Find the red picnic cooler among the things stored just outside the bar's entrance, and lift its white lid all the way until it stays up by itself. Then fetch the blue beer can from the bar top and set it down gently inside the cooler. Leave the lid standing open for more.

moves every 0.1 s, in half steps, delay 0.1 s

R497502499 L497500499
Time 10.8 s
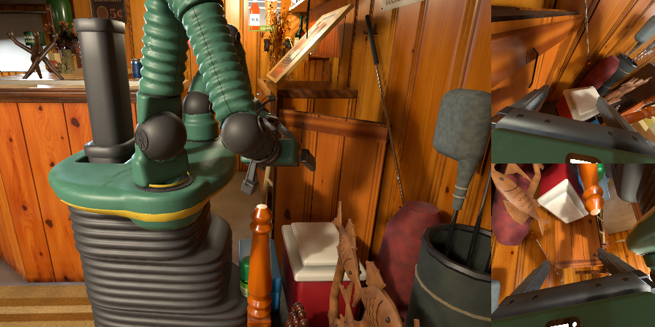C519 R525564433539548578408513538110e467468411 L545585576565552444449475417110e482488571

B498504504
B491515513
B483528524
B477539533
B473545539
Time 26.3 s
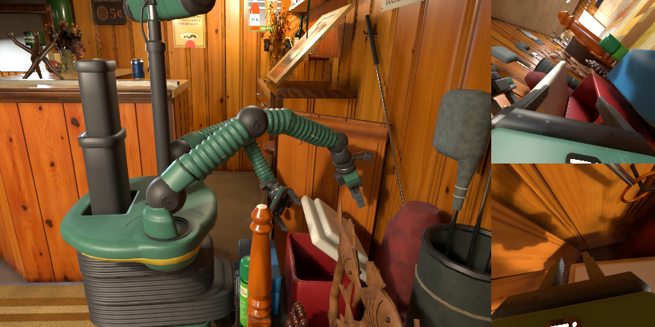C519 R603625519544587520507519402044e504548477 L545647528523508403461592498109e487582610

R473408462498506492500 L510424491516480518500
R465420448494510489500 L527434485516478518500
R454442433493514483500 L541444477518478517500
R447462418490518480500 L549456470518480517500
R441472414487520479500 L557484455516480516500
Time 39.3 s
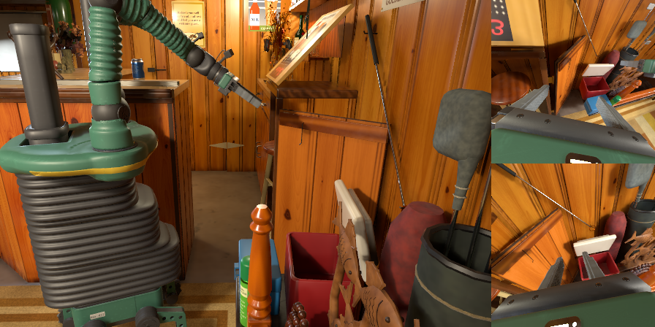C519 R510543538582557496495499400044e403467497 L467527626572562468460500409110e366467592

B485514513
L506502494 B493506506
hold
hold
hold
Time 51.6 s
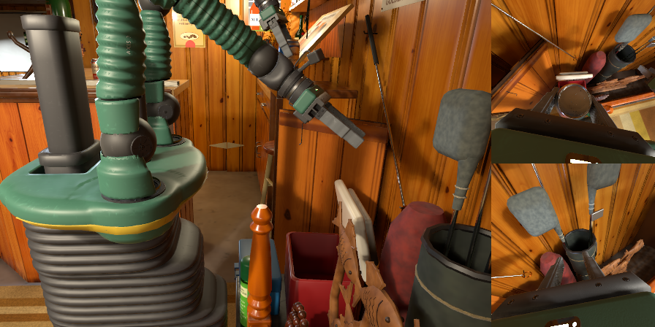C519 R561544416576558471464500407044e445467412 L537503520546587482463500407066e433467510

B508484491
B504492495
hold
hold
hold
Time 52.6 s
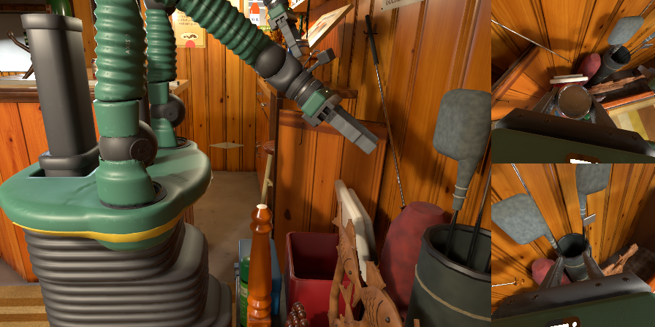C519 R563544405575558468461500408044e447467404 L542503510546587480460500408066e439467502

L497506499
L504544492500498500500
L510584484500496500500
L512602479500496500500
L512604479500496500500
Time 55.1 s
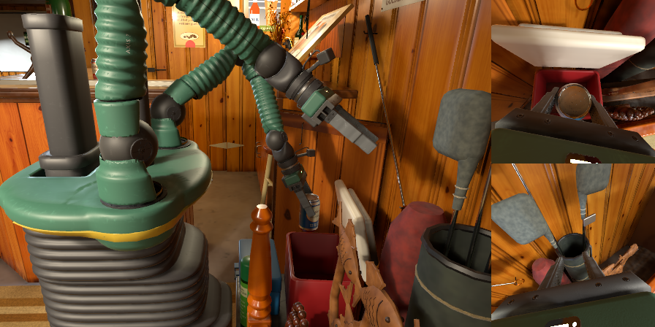C519 R563544405575558468461500408044e447467404 L558629498548587485471500404066e496501533

hold
hold
hold
hold
L514542498
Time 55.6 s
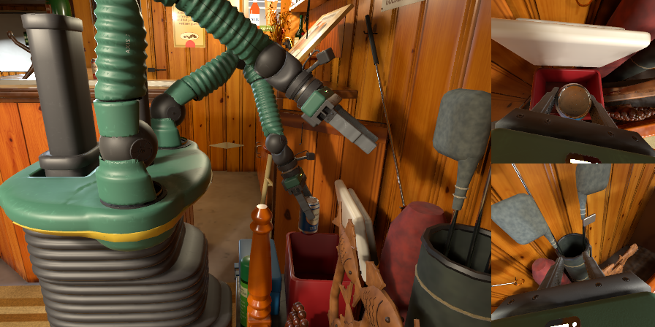C519 R563544405575558468461500408044e447467404 L558630497548587485471500404066e497503534

L530586497
L538608494
L536606495
L534604495
L534604495
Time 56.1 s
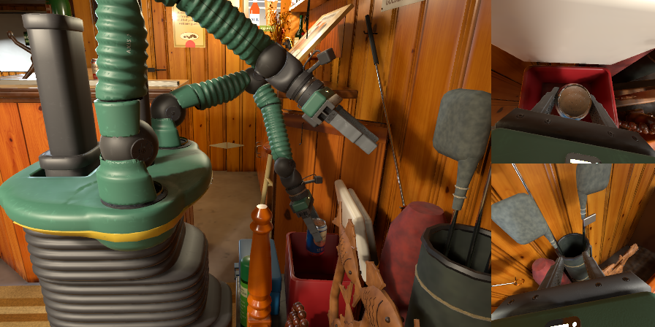C519 R563544405575558468461500408044e447467404 L566650497547587485471500404066e507524535

L534604495
L534606495
L532606496
L528604495
L516592497
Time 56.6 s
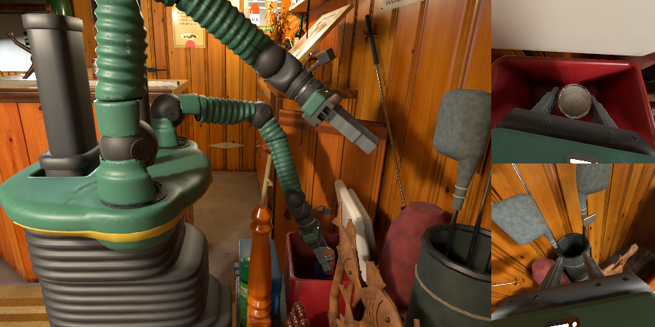C519 R563544405575558468461500408044e447467404 L575678496547587485471499404066e512552530

L506578498
L502558499
L500540500
L497520499
hold
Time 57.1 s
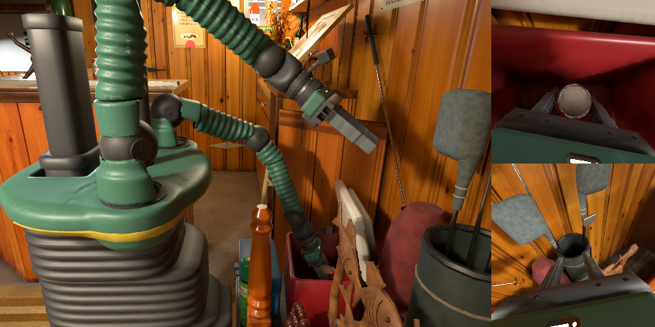C519 R563544405575558468461500408044e447467404 L578698495548587485471500404066e509572524

L497502499
hold
L499504498500500500533
hold
hold
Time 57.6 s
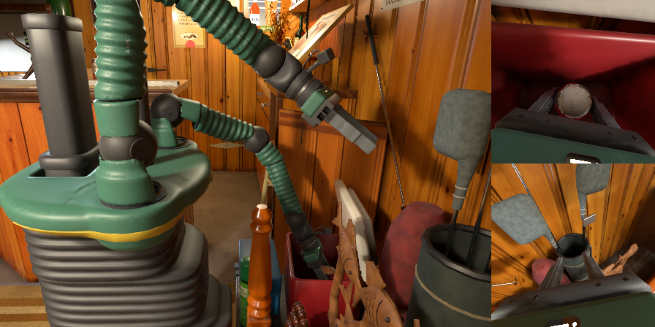C519 R563544405575558468461500408044e447467404 L578698495548587485471500404079e509573524

hold
L498500501
hold
hold
hold
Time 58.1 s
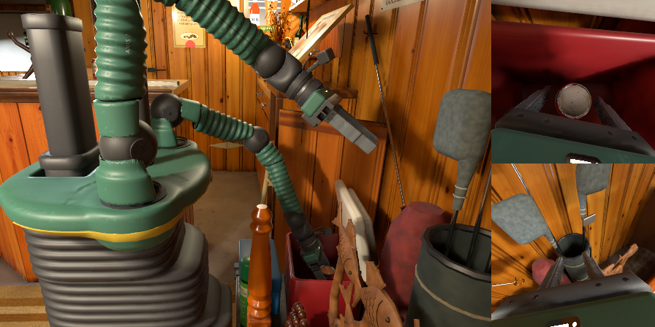C519 R563544405575558468461500408044e447467404 L578698495548587485471500404099e509573524

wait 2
L498494501
L490460501e514450517
L482424502e517410532
L473406502e512394538
L469402501e505392534
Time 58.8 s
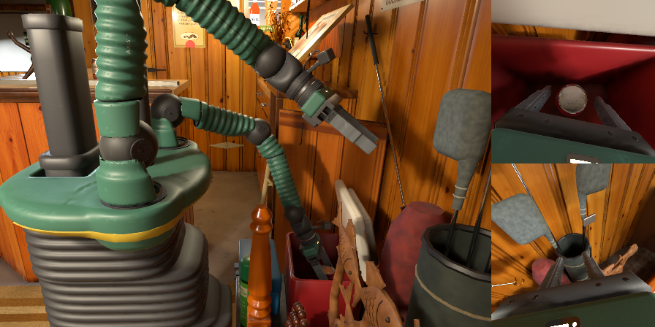C519 R563544405575558468461500408044e447467404 L577692495548586485471500404099e511564527

L465404503e499394530
L465406503
L463406501
L463404501
L461406504
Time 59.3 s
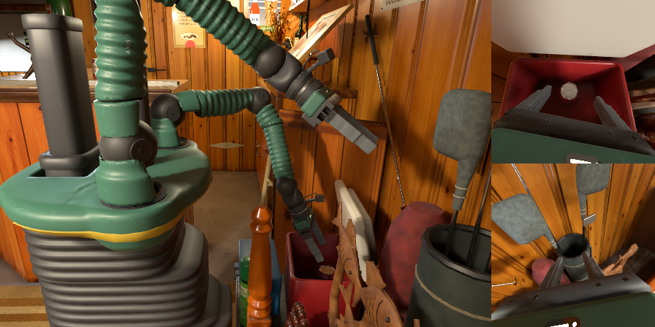C519 R563544405575558468461500408044e447467404 L567664496548586485471500404099e509538536

L463406501
L463406503
L465404501
L469404501e453392477
L473404500
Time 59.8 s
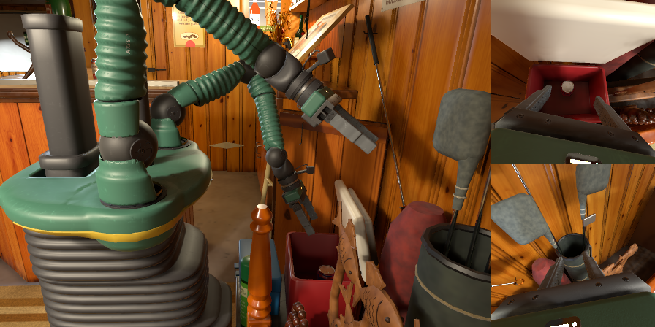C519 R563544405575558468461500408044e447467404 L559641497548586485471500404099e501513538

L477402501
L479400500
L481400500
L483406499
L487442500
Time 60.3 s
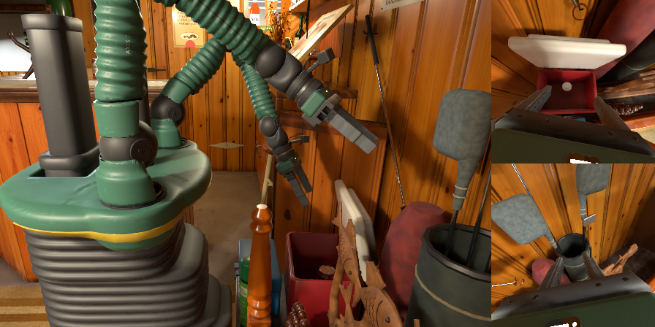C519 R563544405575558468461500408044e447467404 L553615497548586485471500404099e485487528

L493480498
L499500498
hold
hold
hold
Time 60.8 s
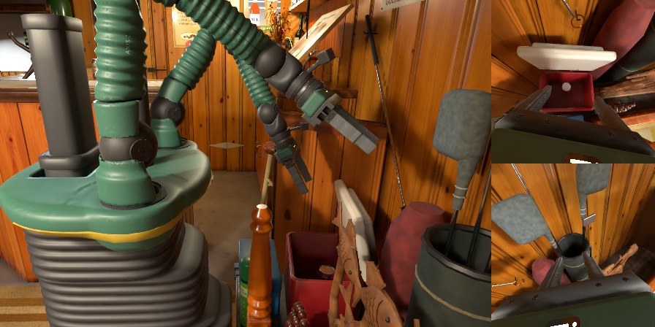C519 R563544405575558468461500408044e447467404 L551605497548587485471500404099e479481523

hold
hold
L498502501
hold
hold
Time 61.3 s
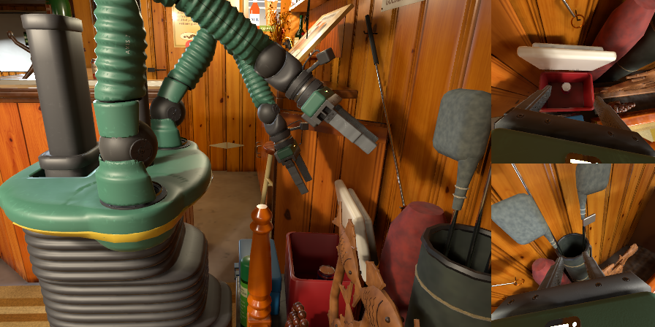C519 R563544405575558468461500408044e447467404 L551605497548587485471500404099e479481523

hold
hold
hold
hold
hold
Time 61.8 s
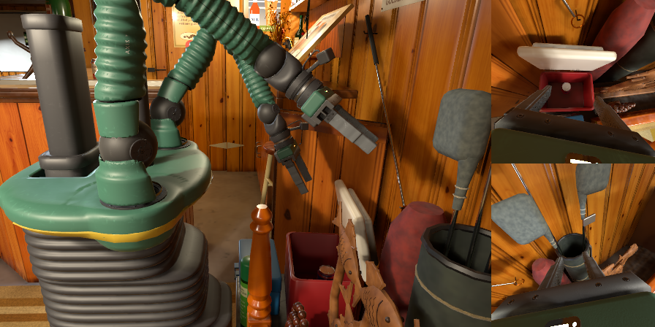C519 R563544405575558468461500408044e447467404 L551605497548587485471500404099e479481523

done
